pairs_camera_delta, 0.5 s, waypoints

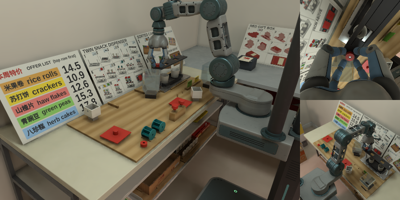R 42 -204 1365, -1 89 45, 67 35 -66, 36, tips 0 -28 157, 28 0 158, 0 28 157, -28 0 158. Base. Camera 607, 2 -89 -45

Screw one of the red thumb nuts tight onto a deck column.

position x=+0 y=+1 z=+0 rotation rx=+0.0 ry=+1.6 rz=+0.8 grip=-14 thumb thumb_x=+0 thumb_y=+5 thumb_z=+0 index index_x=-5 index_y=+0 index_z=+0 middle middle_x=+0 middle_y=-10 middle_z=+0 ring ring_x=+6 ring_y=+0 ring_z=+0 | base forward=+0 left=+0 turn_left=+0.0
